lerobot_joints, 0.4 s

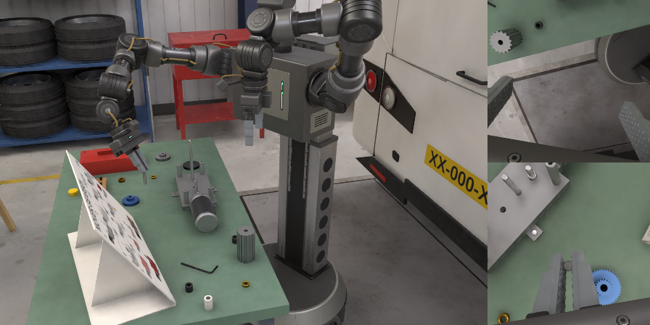R joints 106 23 -117 80 -49 43 -135, 585 -112 957, -20 49 -85, 92 40 1, 8. L joints 148 31 -123 116 -70 43 -69, 443 249 1147, 0 0 -100, -84 -54 0, 110. Torso joints 691. Base. Camera 1262 1070 1633, -62 -65 -45, -72 69 -1
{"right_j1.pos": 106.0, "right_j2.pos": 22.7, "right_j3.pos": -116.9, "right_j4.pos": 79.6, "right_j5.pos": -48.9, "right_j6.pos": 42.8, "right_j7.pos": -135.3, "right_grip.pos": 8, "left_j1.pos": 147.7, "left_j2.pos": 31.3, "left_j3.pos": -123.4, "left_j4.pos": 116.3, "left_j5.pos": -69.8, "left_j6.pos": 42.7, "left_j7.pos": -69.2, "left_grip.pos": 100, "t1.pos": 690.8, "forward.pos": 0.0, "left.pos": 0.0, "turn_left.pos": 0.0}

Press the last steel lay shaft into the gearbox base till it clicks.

{"right_j1.pos": 106.6, "right_j2.pos": 20.9, "right_j3.pos": -114.7, "right_j4.pos": 95.6, "right_j5.pos": -48.1, "right_j6.pos": 39.0, "right_j7.pos": -137.4, "right_grip.pos": 0, "left_j1.pos": 147.7, "left_j2.pos": 31.3, "left_j3.pos": -123.4, "left_j4.pos": 116.3, "left_j5.pos": -69.8, "left_j6.pos": 42.7, "left_j7.pos": -69.2, "left_grip.pos": 100, "t1.pos": 690.8, "forward.pos": 0.0, "left.pos": 0.0, "turn_left.pos": 0.0}
